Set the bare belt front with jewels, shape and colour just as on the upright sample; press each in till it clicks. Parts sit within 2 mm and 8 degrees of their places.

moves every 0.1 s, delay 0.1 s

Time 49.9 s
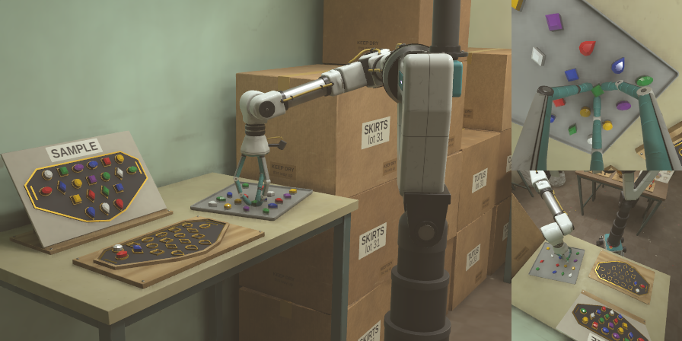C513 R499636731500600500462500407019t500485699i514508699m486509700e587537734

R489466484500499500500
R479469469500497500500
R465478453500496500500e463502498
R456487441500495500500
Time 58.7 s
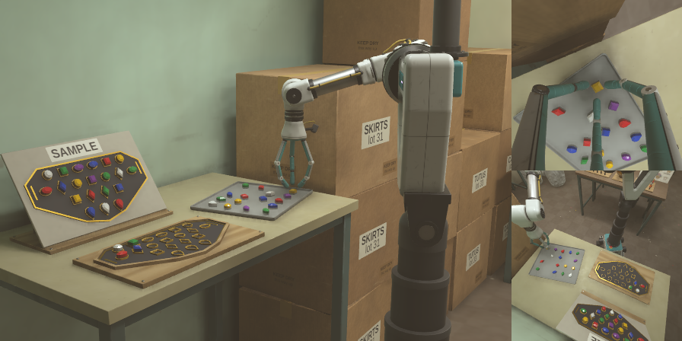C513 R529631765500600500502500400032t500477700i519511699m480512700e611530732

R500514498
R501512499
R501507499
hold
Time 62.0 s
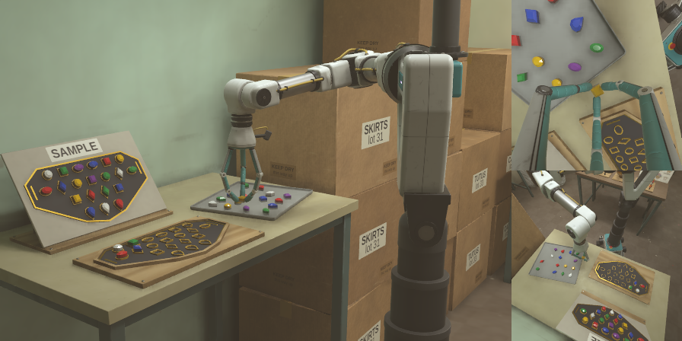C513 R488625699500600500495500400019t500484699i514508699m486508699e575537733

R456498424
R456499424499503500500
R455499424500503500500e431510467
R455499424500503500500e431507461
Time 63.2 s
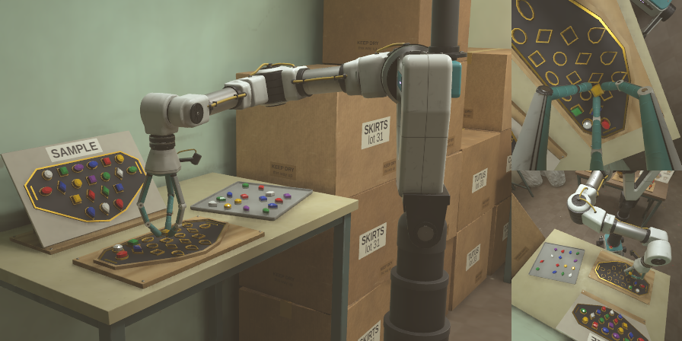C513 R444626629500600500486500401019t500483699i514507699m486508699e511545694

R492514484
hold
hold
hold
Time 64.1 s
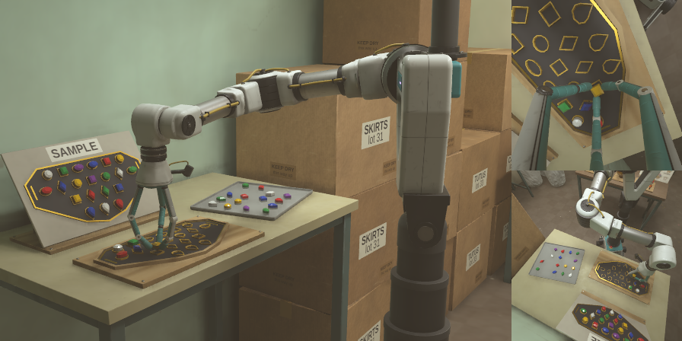C513 R441631623500600500486500401019t500484699i514507699m486508699e507549687

R501505499
hold
hold
Ri498498500m506495498
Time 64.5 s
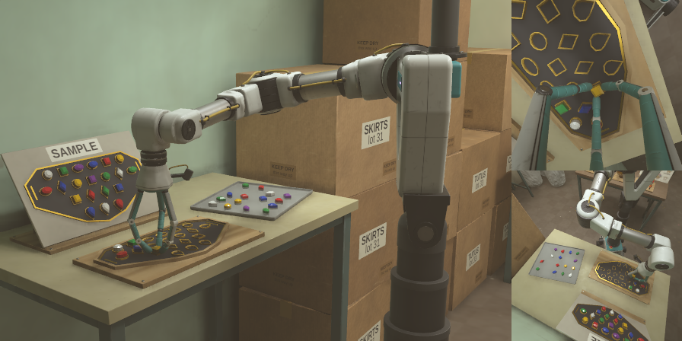C513 R441633623500600500488500401019t500484699i514508698m485508699e507550687

hold
hold
R501499499t500502499i499499499m503497499
R501498499t500499500i500500499m500499500
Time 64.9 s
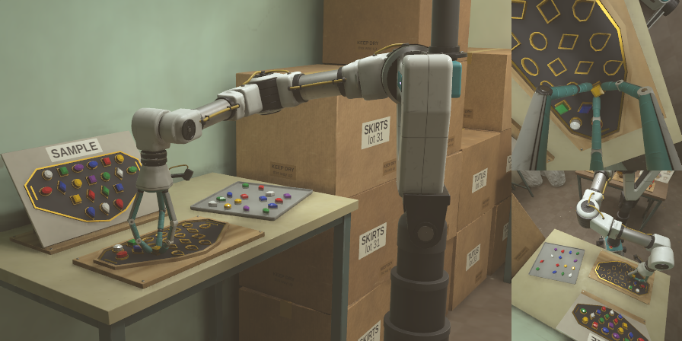C513 R441633623500600500488500401019t500484699i514508699m485508699e507550687

Ri501501500m499500500
R501496499t500499500i502501500m498501500
R501491499t500498500i502501500m498501500
R502486499t500497500i503502500m498501500
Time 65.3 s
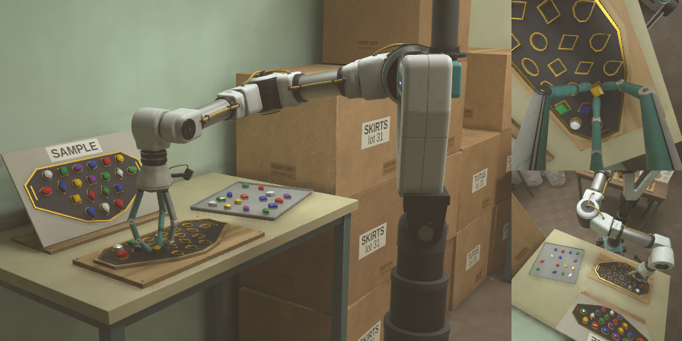C513 R441633623500600500488500401023t500482699i515508698m483509699e507550687

R507485501t500496500i504502500m496502500
R513488503t500496501i504502501m497502500
R516493504i503502501
R515498505m499501500
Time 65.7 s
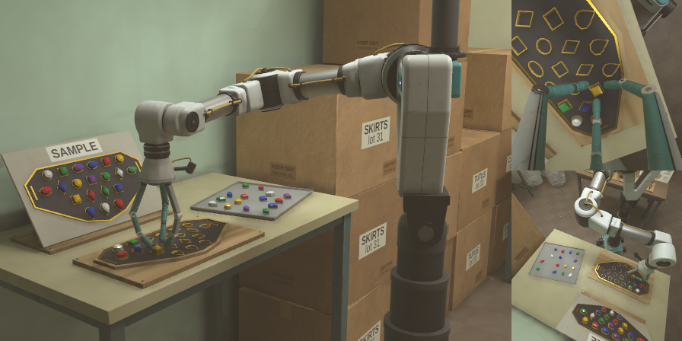C513 R443629624500600500488500401032t500477699i519511699m480511699e508548688

R511505503t500499500
R506510501
R503512500
R502513499
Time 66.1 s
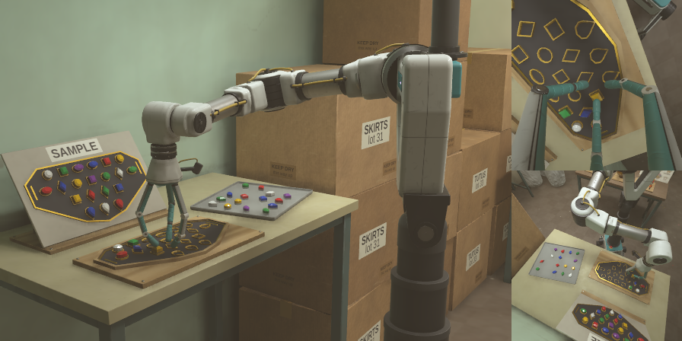C513 R446630625499600500488500401034t500476700i520512699m480511698e510548691

Rm499501502
Rm498502503
R503510500
Rm497503504
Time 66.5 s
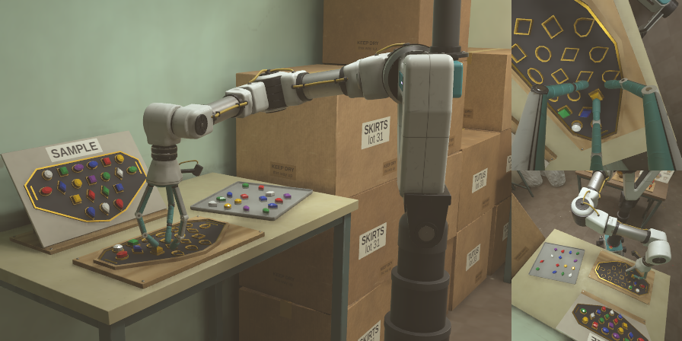C513 R446631625498600499488499401033t500476700i520512699m481510697e510549691

Rm496503505
Rm496504505
R504504502m495504506
R505493505m494505506
R508485515
R512482529e515487523
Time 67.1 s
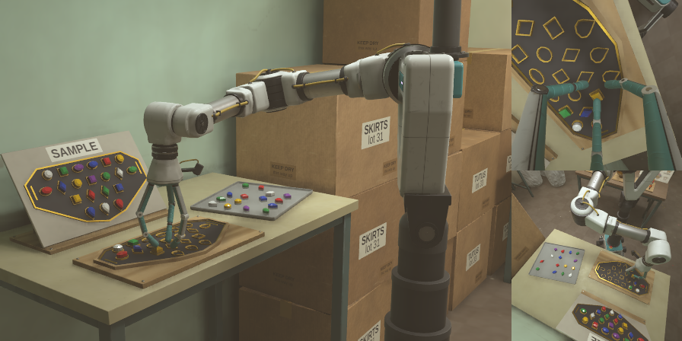C513 R446630626498600499488499401034t500476700i520512699m480513700e511549692

R517482546m499499499e525484535
R522487561500501499500m503497497
R525493570
R526497575
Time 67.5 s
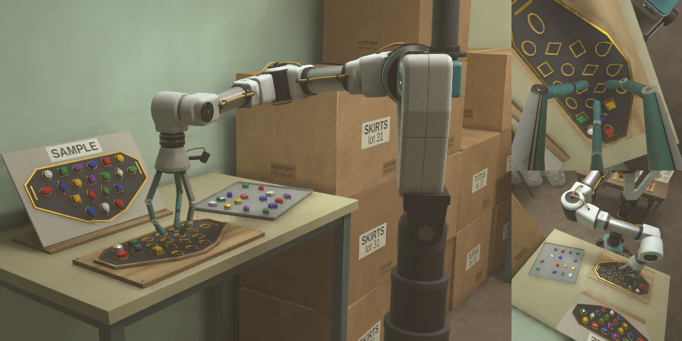C513 R451625639499600500488500401036t500476700i520512699m477514701e518545702

R527498575501501500500
R527499575501501500500
R526498575e552493535
R526499576e551491531
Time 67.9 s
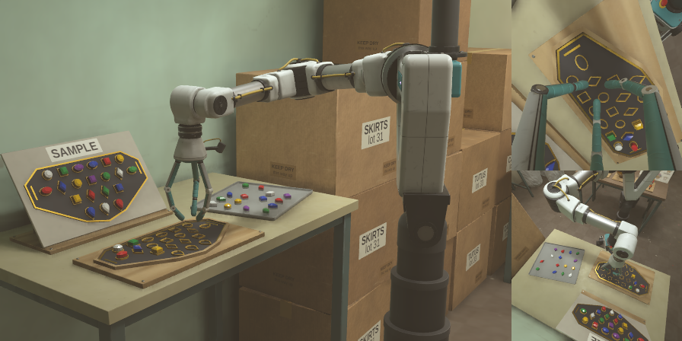C513 R459625664499600500487500401035t500476700i520512699m479512700e534543717

R526498576500501500500e550491527
R527499576e551493524
R527499576e548493520
R526499575501501500500
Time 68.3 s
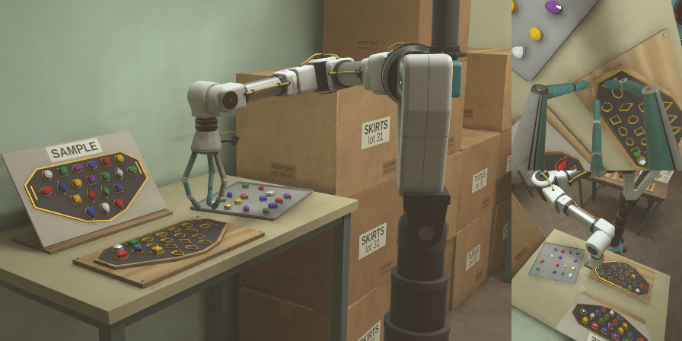C513 R467625689500600499486499401035t500476700i520512699m479512700e551540727

R525501571
R522505564
R518510551501501500500
R512515535
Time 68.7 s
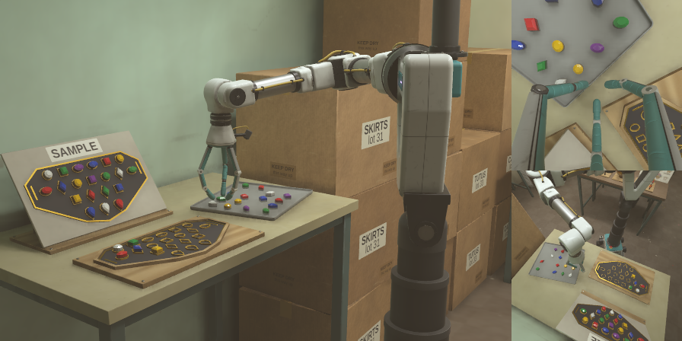C513 R476626713500600500485500401035t500476700i520512699m479512700e565539731

R508515520
hold
R502504502
hold
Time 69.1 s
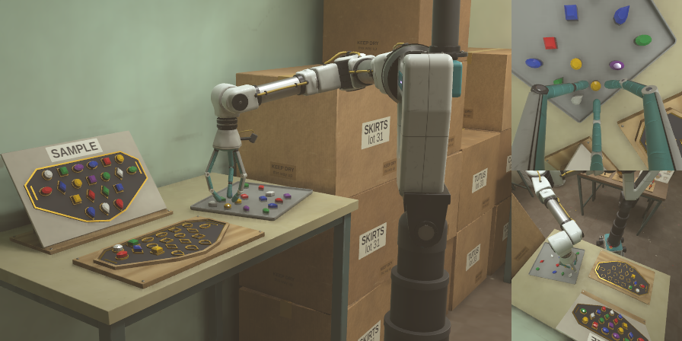C513 R479630722500600500484500401035t500476700i520512699m479512700e569539732

hold
hold
R501505499500499500500
R501510499500498500500
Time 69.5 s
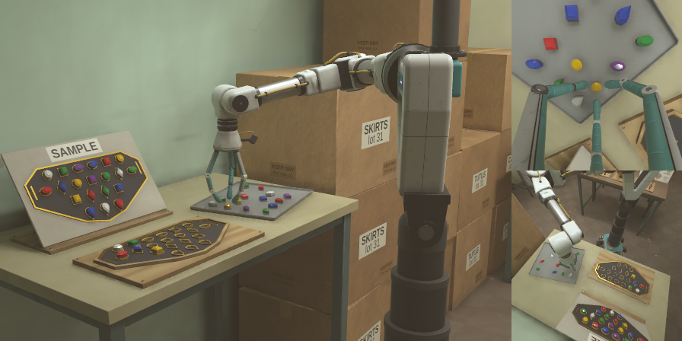C513 R479631723500600500484500401035t500476700i520512699m479512700e569540732

R501514499
R501512499
R500508499
R501503499500500500500
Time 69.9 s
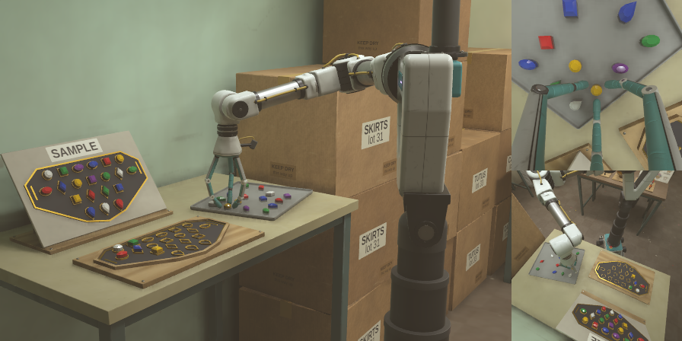C513 R479635723500600500486500401035t500476700i520512699m479512700e568541732

hold
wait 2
Rt500506500i495497500m506497499
Rt500511500i490495500m511494499
Rt500512500i490494500m511493500
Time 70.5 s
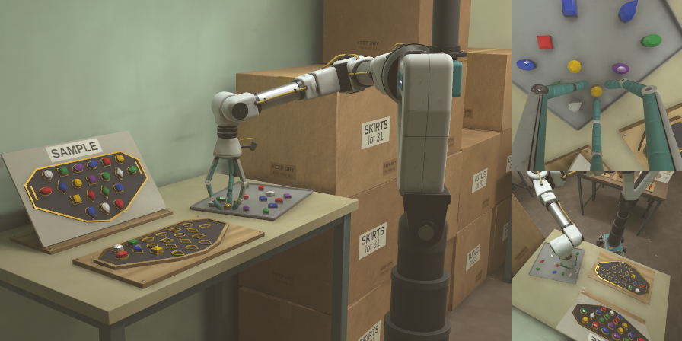C513 R479636723500600500486500401033t500477700i519511699m480512700e568541732

Rt500503499i496498499m504497499
Rt500506497i492495496m508495496
hold
Rt500508498i491495497m509495497
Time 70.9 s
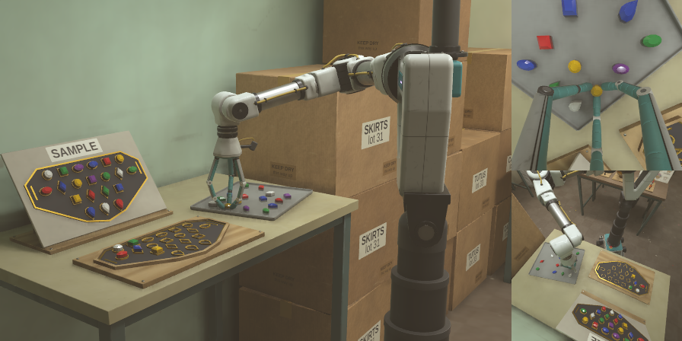C513 R479636723500600500486500401018t500485699i513508699m487508699e568541732

hold
hold
R500485498m509494497
R498472494
R492465480
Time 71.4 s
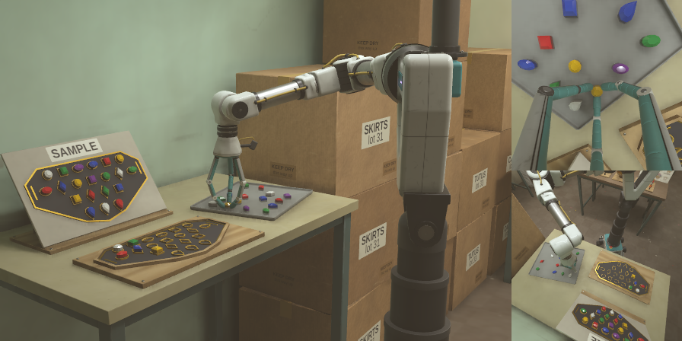C513 R479634723500600500486500401017t500486699i513508699m487508699e568541732

R483469461e481493496
R474479442
R467488429
R464494421
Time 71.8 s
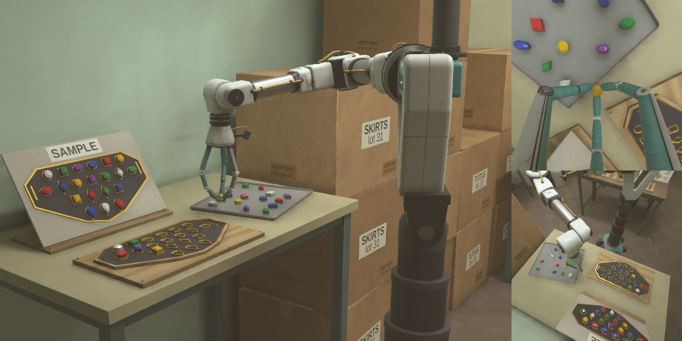C513 R473625710500600500486500401017t500486699i513508699m487508699e564539731

R463497418
R463498416500499500500e441508471
R463498416e441506467
R463498417e441505462
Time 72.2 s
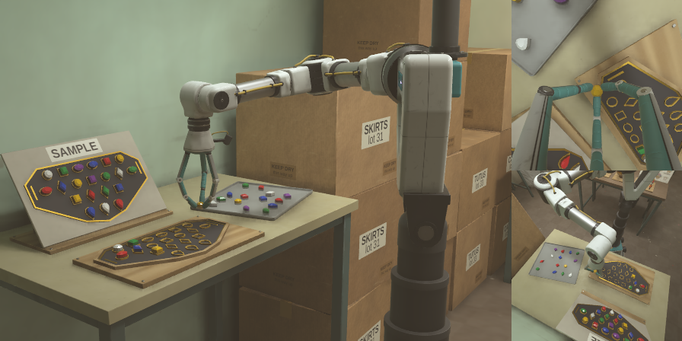C513 R460625684500600500486500401017t500486699i513508699m487508699e545541724

R463499417e442507457
R463499417e443505452
R463499418
R467502425
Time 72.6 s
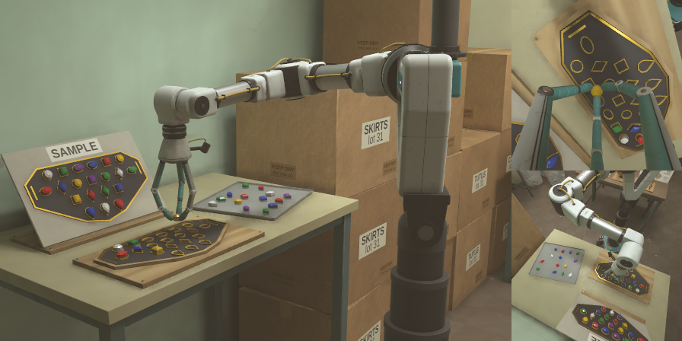C513 R447625657500600500487500401017t500486699i513508699m487508699e525543710

R472506435
R480513452
R486516468499499501500
R493513483
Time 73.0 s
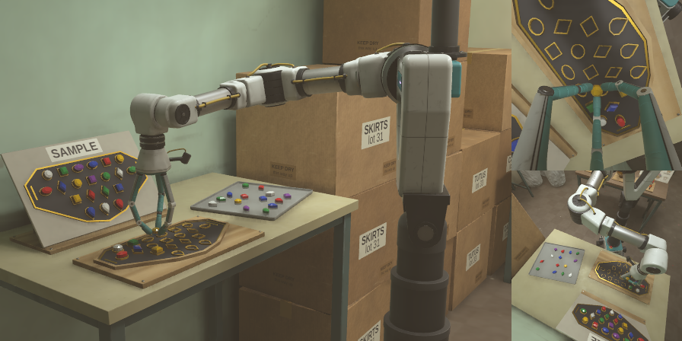C513 R438628637501600500487501401017t500486699i513508699m487508699e511545694

hold
hold
hold
Rt500506498m510495496
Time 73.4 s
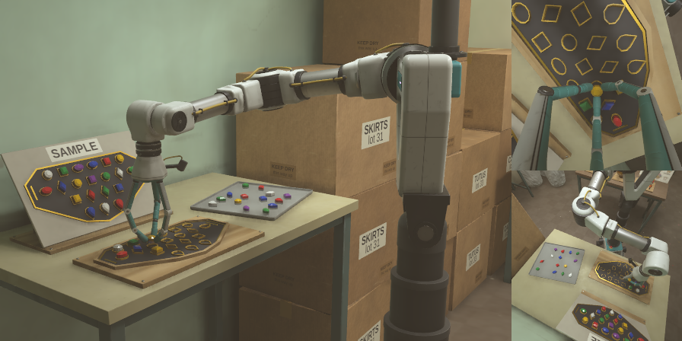C513 R437630634500600500488500401017t500486699i513508699m487508699e509548690

R501499499
hold
hold
R501499499
hold
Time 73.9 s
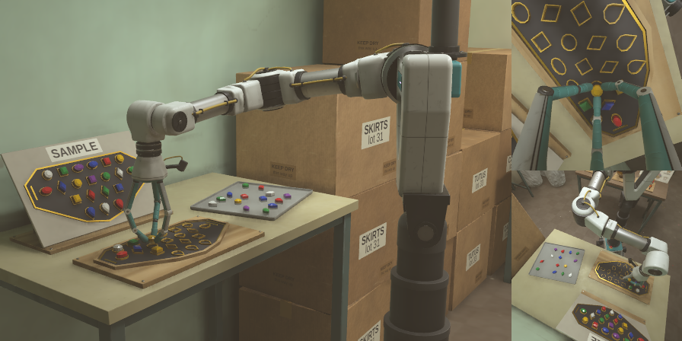C513 R437631634500600499488499401017t500485699i513508699m488508699e509548690

hold
R501502499501501500500
R501505500
R501508499
R501507499m509494497
R501505499
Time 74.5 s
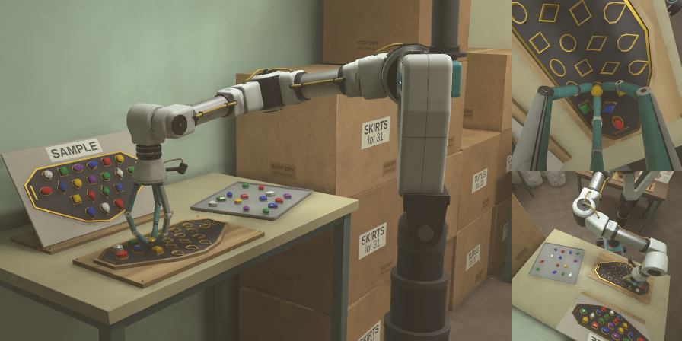C513 R437633634500600500487500401017t500485699i513508699m488508699e509549690

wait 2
R501500499t500505499i493496498m507496498
R501499499t500502499i498499499m502499499
Rt500499500i501500500m499500500
R501497499t500499500i501501500m499501500
R501492499t500498500i502501500m499501500
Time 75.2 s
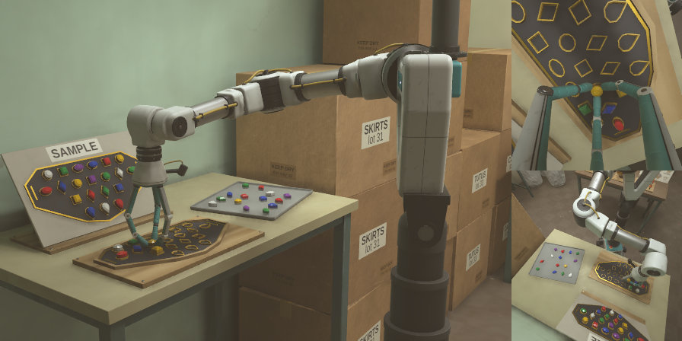C513 R437633634500600500487500401019t500485699i514508699m487509699e509549690

R502486499t500497500i502501500m498501500
R507485502t500495500i505503500m495502500
R513487504t500495500
R516493505e509495514
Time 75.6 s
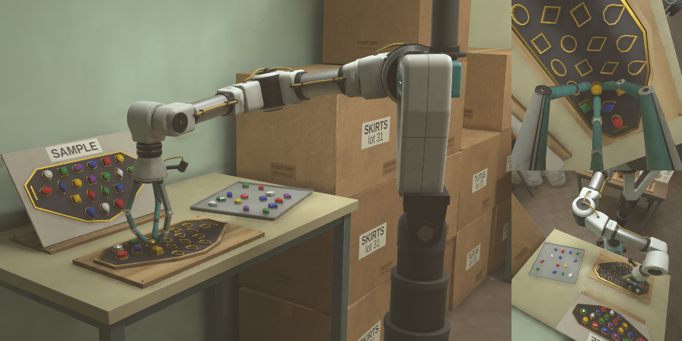C513 R437630634500600500487500401025t500481699i517510699m484510699e509548691

R515498505
R511505503
R506510501
R503512499
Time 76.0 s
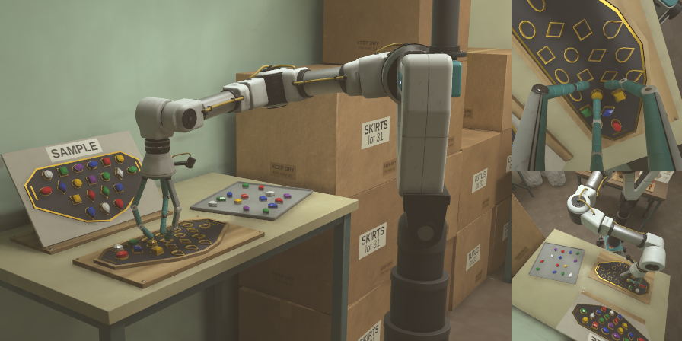C513 R442629636500600500487500401032t500478699i520511699m481511699e512547695

R502513499
Rm498501502
R503511500
Rm496503504
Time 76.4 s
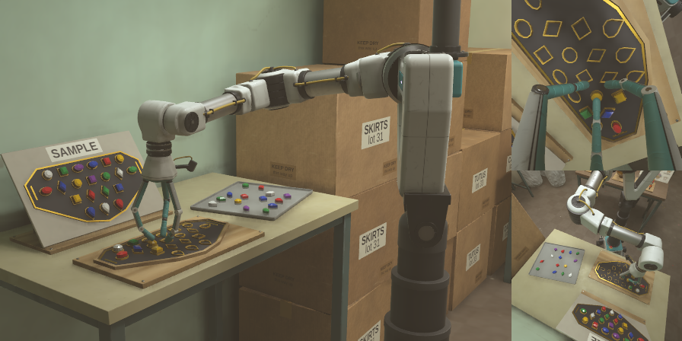C513 R441631636498600500487500401030t500478699i520511699m483510696e512548695

Rm496503505
Rm495504505
Rm494504506
R505504502501501497500m494505506
R507492505501503497500m493505506
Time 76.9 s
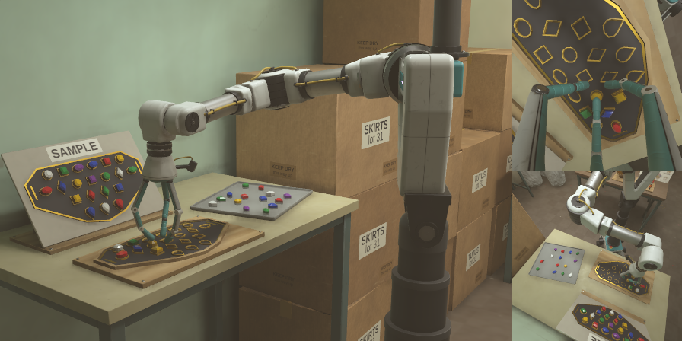C513 R441631636498600500487499401030t500478699i520511699m483509697e513548695

R514485515500506497500m493505506
R524482528500509498500
R535482543500512499500m500499500e536489542
R546487555500513500500m504497497e548489550
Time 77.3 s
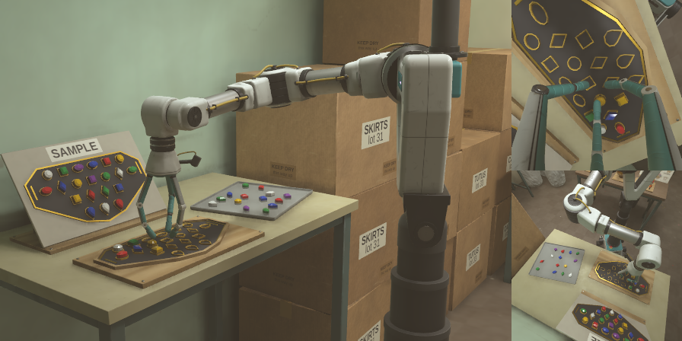C513 R445628640500600500481500402036t500478699i520511699m475515704e516546699

R552493563500514500500m505497496
R555497566500514499500
R555498567500515499500m501499499
R555499567501515499500
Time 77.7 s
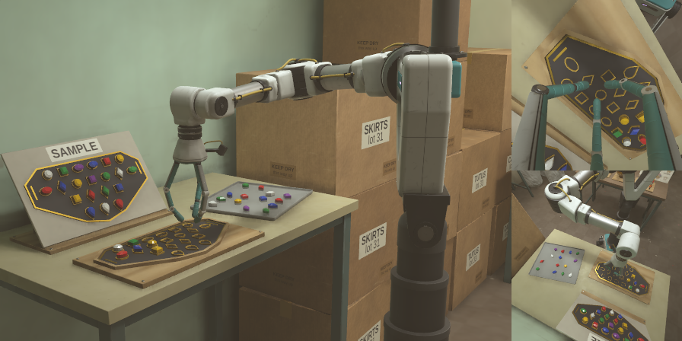C513 R460625660499600500467499406032t500478699i520511699m480512700e533543716

R555499567501514499500
R555499567501514499500
R555499567500514499500
R556498567500514500500
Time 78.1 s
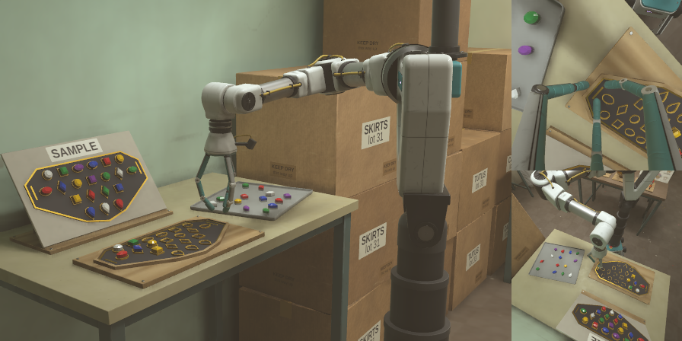C513 R478625683500600500452500413032t500478699i520511699m480511700e557541729

R555498567500514500500
R555498567500515500500
R552500564501515499500
R547504557501514499500
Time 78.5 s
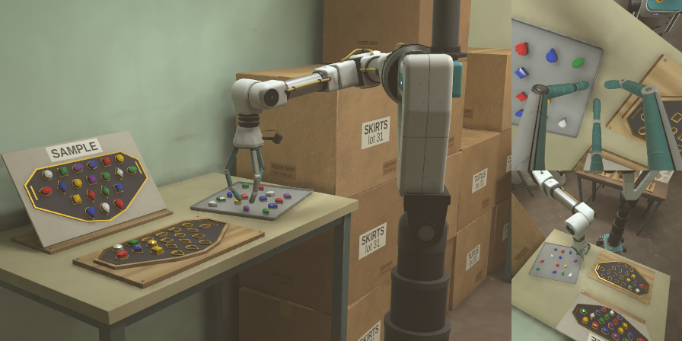C513 R496625705499600500438499422032t500478699i520511699m480511700e583537734

R538510545501513499500
R526516531500511500500
R516517518500508500500
R508511509
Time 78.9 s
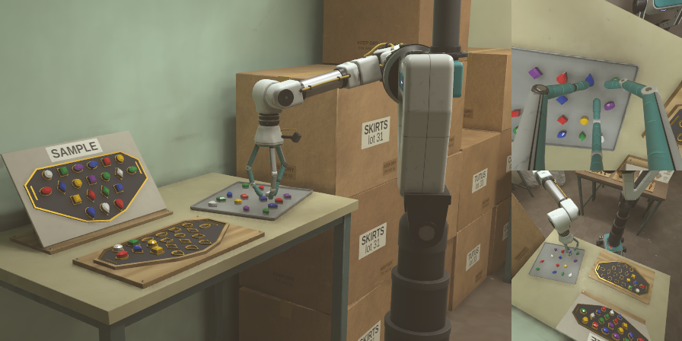C513 R509628722500600500427500432032t500478699i520511699m480511700e598533734

hold
R502500500501501500500
hold
hold
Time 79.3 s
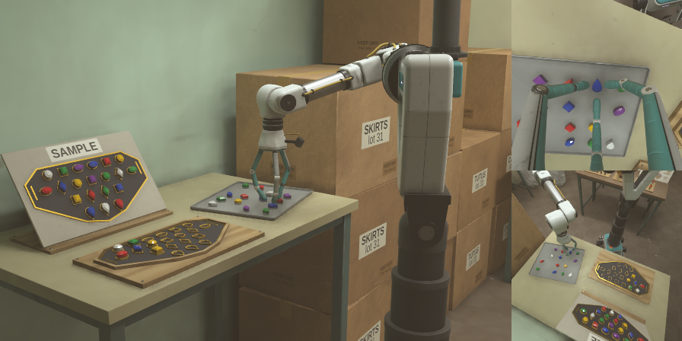C513 R511631724500600500424500435032t500478699i520511699m480511700e600533734

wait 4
R500498499
hold
hold
R500505499500502500500
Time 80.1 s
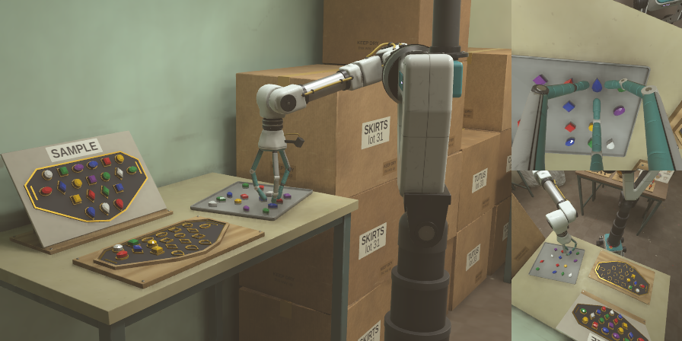C513 R511631724500600500424500435032t500478699i520511699m480511700e599533734

R500511499500503500500
R501514499
R501513498
R501508498
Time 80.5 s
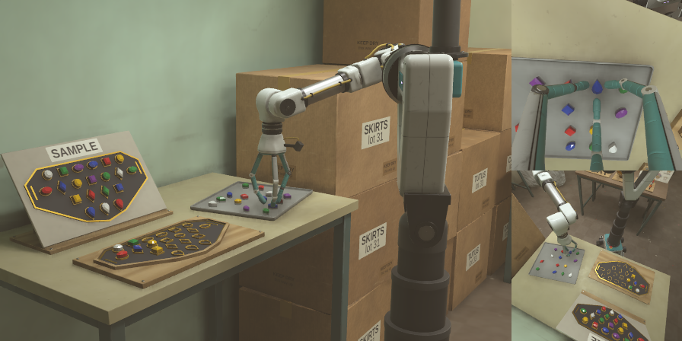C513 R511634724500600500422500437032t500478699i520511699m480511700e598533734

hold
hold
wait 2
Rt500505500i495497500m505497500
Rt500510500i491495500m510494500
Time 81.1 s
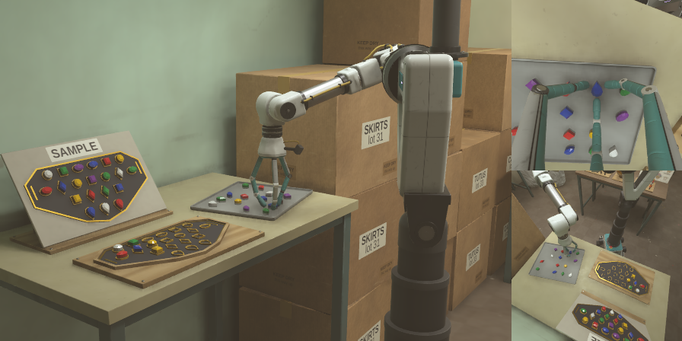C513 R511636724500600500422500437032t500478699i520511699m480511700e598534734

Rt500511500i490494500m510494500
Rt500503499i495497498m505497498
Rt500505498i492495496m509495496
hold
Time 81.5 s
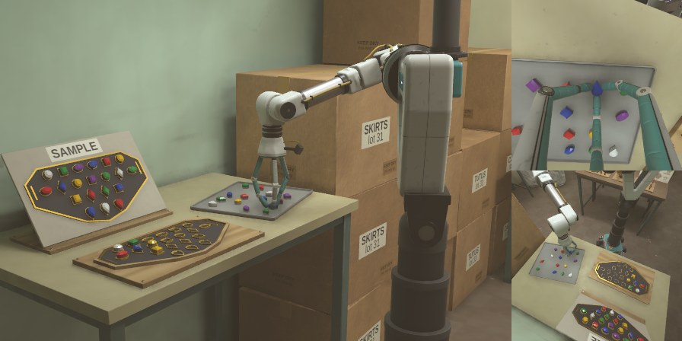C513 R511636724500600500422500437018t500485700i514508700m487508700e598534734

Rm507496497
hold
hold
R501486498
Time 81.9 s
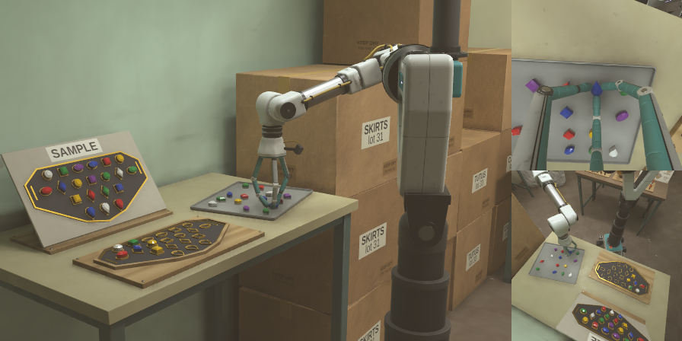C513 R511636724500600500422500437017t500485699i513507699m487507699e598534734

R499474495
R492467483500502500500
R484469468500504500500
R473478450500505500500
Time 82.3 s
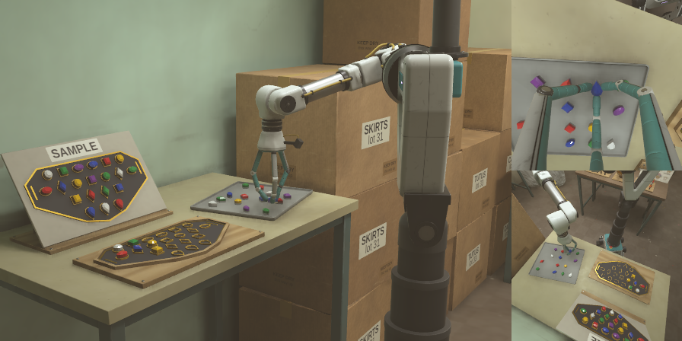C513 R510630723500600500422500437017t500485699i513507699m487507699e598533734

R466487437500506500500e455510502
R462494429500506499500e443511499
R460497427500506500500
R460498426500505500500
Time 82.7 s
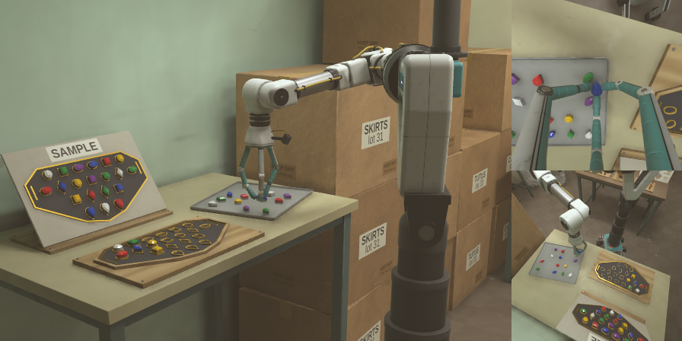C513 R500625705500600500418500443017t500485699i513507699m487507699e585536734

R460498426500505500500
R460498426500506500500
R460498425499506500500e430511476
R460499425499506501500
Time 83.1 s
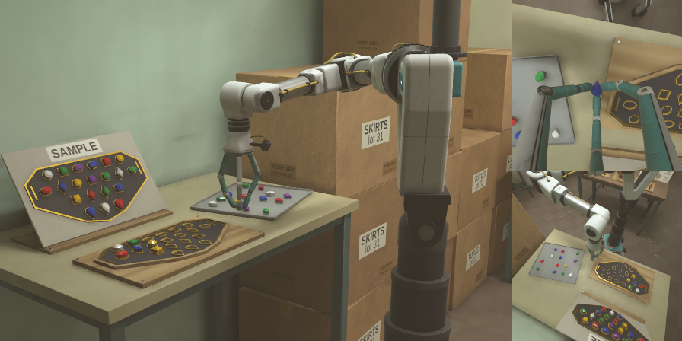C513 R486625681500600500415501448017t500485699i513507699m487507699e562541730

R460499425499506501500
R461499426500506501500
R460498426500505501500
R460499426500505501500e438506451
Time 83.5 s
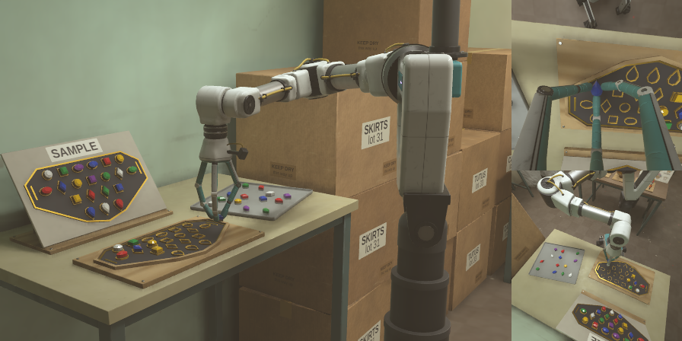C513 R473625657500600500411500454017t500485699i513507699m487507699e539544720

R461499427500505500500e443507448
R465502433500506500500e451505450
R470506442500506501500
R478512457500505501500
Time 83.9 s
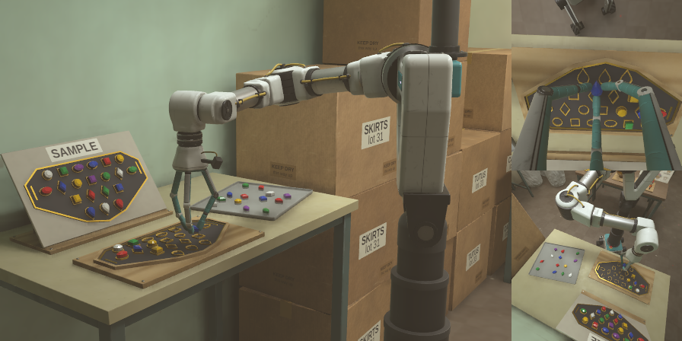C513 R459625634501600500409501459017t500485699i513507699m487507699e519547703

R486516471499504501500
R493513484t500506498i493495498m506497498
hold
hold
